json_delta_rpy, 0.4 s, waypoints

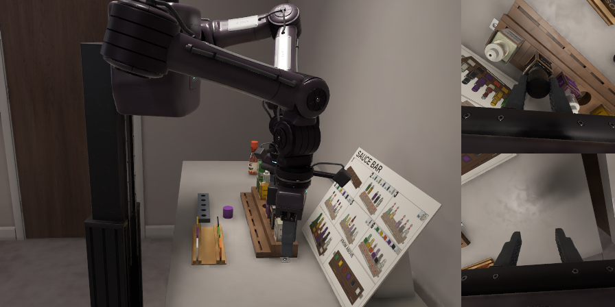R 386 -378 1057, 0 0 -100, -15 -99 0, 50. L 377 -6 1001, 1 0 -100, -70 72 0, 31. Base. Camera 336 -1091 1432, -9 96 -27, 99 10 3

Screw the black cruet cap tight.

{"right": {"position": {"x": 0.3, "y": -0.4, "z": -0.2}, "rotation": {"roll": 0.0, "pitch": 0.0, "yaw": 0.1}}, "left": {"position": {"x": -2.7, "y": -0.4, "z": -1.0}, "rotation": {"roll": -0.2, "pitch": 0.5, "yaw": -34.0}, "grip": 0.01}, "base": {"forward": -0.1, "left": -0.4, "turn_left": 0.0}}
